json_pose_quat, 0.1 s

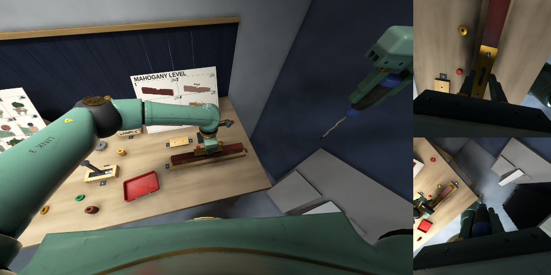R 334 -373 432, 0 -2 -100, -30 -95 2, 29. L 428 -34 91, 0 -1 -100, -99 -14 0, 31. Base. Head -4 54. Camera 108 -5 628, 58 -4 -81, -6 -100 0
{"right": {"position": [0.334, -0.373, 0.432], "rotation": [0.010, 0.988, -0.153, 0.003], "gripper": 0.029}, "left": {"position": [0.428, -0.034, 0.091], "rotation": [0.003, 0.754, -0.657, 0.004], "gripper": 0.031}, "base": [0.000, 0.000, 0.000], "head": [-0.063, 0.950]}

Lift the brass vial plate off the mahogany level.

{"right": {"gripper": 0.000}, "left": {"position": [0.429, -0.043, 0.103], "gripper": 0.025}, "head": [-0.064, 0.949]}
